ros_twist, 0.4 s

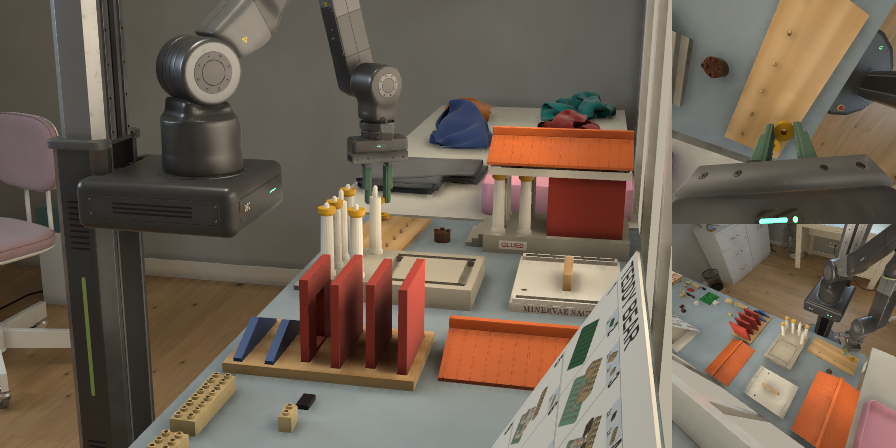R 332 223 73, 0 0 -100, -87 -50 0, 26. Base. Camera 757 -1552 521, -27 93 -27, 96 27 -1

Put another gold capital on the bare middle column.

twist: {linear: {x: 0.051, y: -0.196, z: 0.101}, angular: {x: 0.01, y: 0.01, z: -0.06}}
gripper: {position: 0.000}
cmd_vel: {linear: {x: 0.000, y: 0.000}, angular: {z: 0.000}}
